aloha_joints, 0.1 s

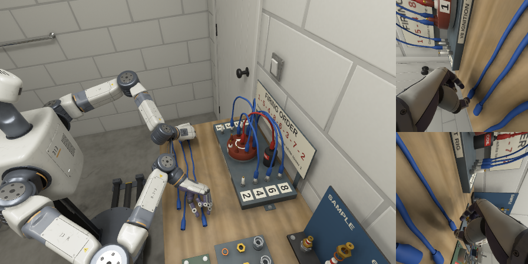R joints 70 42 -76 106 22 -107 40, 585 -294 860, -5 -68 -73, 100 -7 0, 14, tips 15 27 125, 15 67 125, 7 44 74, -10 40 66, -22 39 59. L joints 97 14 -112 92 48 -95 62, 614 117 860, 5 68 -73, -100 8 0, 14, tips 16 -26 124, 15 -67 125, 6 -43 74, -10 -40 66, -22 -39 60. Torso joints 583. Base. Camera 552 -660 1580, 11 74 -67, 97 -24 -10
[1.701, 0.246, -1.951, 1.598, 0.841, -1.663, 1.086, 0.14, 0.016, -0.026, 0.124, 0.015, -0.067, 0.125, 0.006, -0.043, 0.074, -0.010, -0.040, 0.066, -0.022, -0.039, 0.060, 1.215, 0.732, -1.327, 1.851, 0.378, -1.866, 0.703, 0.14, 0.015, 0.027, 0.125, 0.015, 0.067, 0.125, 0.007, 0.044, 0.074, -0.010, 0.040, 0.066, -0.022, 0.039, 0.059, 0.583, 0.000, 0.000, 0.000]

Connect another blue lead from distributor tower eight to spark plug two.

[1.670, 0.240, -1.965, 1.589, 0.816, -1.652, 1.107, 0.14, 0.015, -0.027, 0.124, 0.015, -0.067, 0.125, 0.006, -0.043, 0.074, -0.010, -0.040, 0.065, -0.021, -0.039, 0.059, 1.183, 0.726, -1.342, 1.837, 0.350, -1.842, 0.724, 0.14, 0.015, 0.027, 0.125, 0.015, 0.067, 0.125, 0.006, 0.043, 0.073, -0.010, 0.040, 0.066, -0.022, 0.039, 0.059, 0.583, 0.000, 0.000, 0.000]
